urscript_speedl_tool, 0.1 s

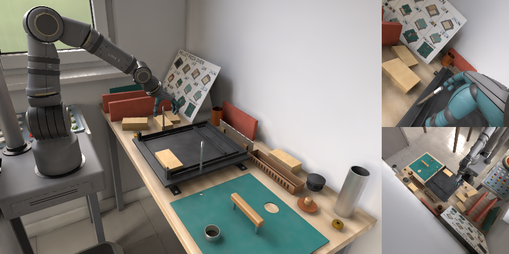R -89 460 957, -6 100 7, 88 2 47, 70, tips 12 -2 105, 18 80 105, 3 80 105. Base. Camera 601, 2 48 88, 100 -4 0

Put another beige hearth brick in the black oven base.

speedl(in_tool([0.201, 0.075, 0.049, -0.02, -0.16, 0.03]), a=5)
rq_move(33)
set_thumb([0.000, 0.000, 0.000])
set_index([0.000, 0.000, 0.000])
set_middle([0.000, 0.000, 0.000])
set_base([0.000, 0.000, 0.00])
